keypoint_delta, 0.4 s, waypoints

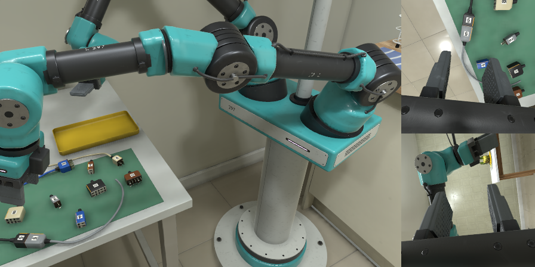R -295 342 701, -13 0 -99, 0 100 0, 48. L -326 415 421, -25 97 1, 4 0 100, 44. Camera 582, 0 58 82, 100 0 0

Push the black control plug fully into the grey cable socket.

done
